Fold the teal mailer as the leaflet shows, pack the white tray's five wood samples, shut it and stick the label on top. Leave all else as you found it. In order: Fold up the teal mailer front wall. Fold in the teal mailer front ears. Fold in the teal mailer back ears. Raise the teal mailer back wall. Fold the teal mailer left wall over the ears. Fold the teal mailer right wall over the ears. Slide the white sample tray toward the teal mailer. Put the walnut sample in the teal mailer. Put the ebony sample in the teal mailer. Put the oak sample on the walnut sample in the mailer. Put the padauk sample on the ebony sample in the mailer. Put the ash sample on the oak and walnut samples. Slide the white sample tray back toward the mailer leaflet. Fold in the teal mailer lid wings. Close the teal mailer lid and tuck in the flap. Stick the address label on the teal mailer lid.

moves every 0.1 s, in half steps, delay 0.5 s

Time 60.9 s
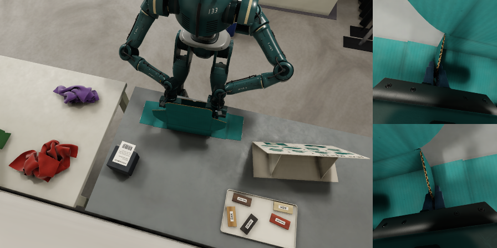C566 R477822401491589455402500519003e425769473 L536818387489588454403500523017e612742420

L508446526
L506416529505498499500
L504412521516498496500e511448493
L524430507523500493500
L558452489525500494500
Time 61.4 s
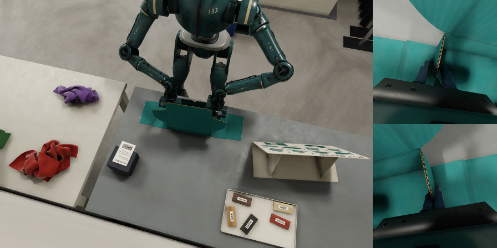C566 R477822401492589455402500519003e425769474 L537817388489588454403500523030e613742421

L586478478524500496470
L597492472524500496500
L598504471522500495500
L596508470521500496500
L592524472522500495500
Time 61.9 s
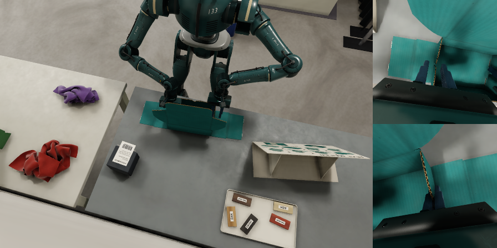C566 R477822401492589455402500519003e425769473 L544798392493594467403500522030e621730422

L583546476522500495500e512500512
L568562481519500495500
L552562485515500495500
L531548491
L515524495
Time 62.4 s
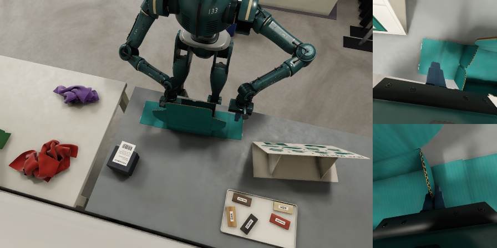C566 R477822401491589455402500519003e425769473 L570799385497599488403499522000e633727432

L504506498501500498500
hold
hold
L499536506500498500500
L499566513500494500500
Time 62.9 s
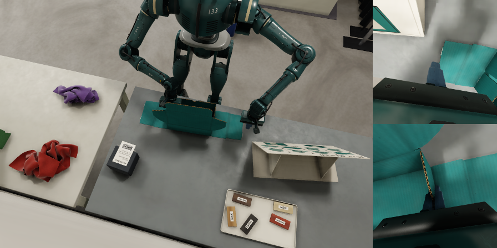C566 R477822401491589455402500519003e425769473 L583812382499600499403499522000e633730432

L500560512
L500538504
L499524497
L499516497
L498510499
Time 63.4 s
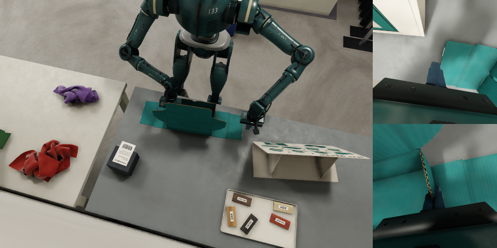C566 R477822401491589455402500519003e425769473 L583819383500600500402500520000e632732432

hold
hold
L493508500
L488504500
L482504503
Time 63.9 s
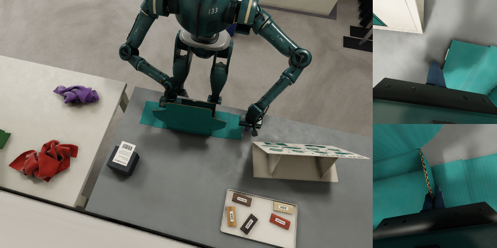C566 R477822401491589455402500519003e425769473 L583824384500600500402500520000e631734431

L476504504
L482504503
hold
L496498500
L495492501501500503500
L493482500503500514500
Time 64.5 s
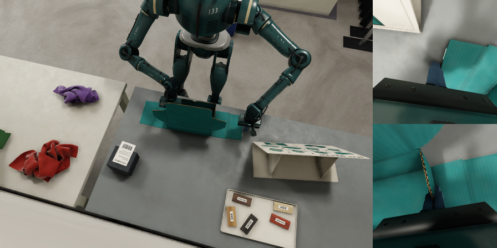C566 R477822401491589455402500519003e425769473 L581824384501600500402501520000e630735430

L491474499507500527500
L486468501507500535500e526482523
L477464503506500536500
L469462505506502536500
L461466507508502537500
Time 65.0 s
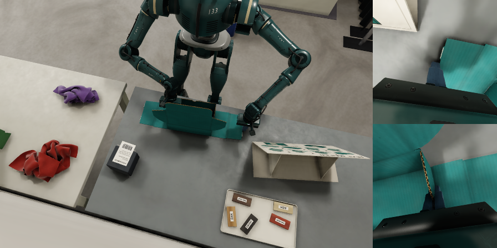C566 R477822401491589455402500519003e424769474 L580822385497600500402497520000e631734431

L455472508508502537500
L455480508508500537500
L459500505507500535500
L463522503504500528500
L470530503501498517500
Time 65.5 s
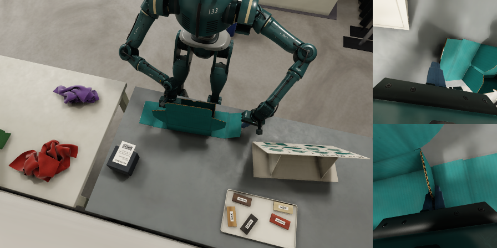C566 R477822401491589455402500519003e424769473 L575813386464593507409464518000e637732437

R496518500 L473526502496496510514
L473500502491494506512
L476478504488492504526
L477458500486488501500
L471450501483488497524
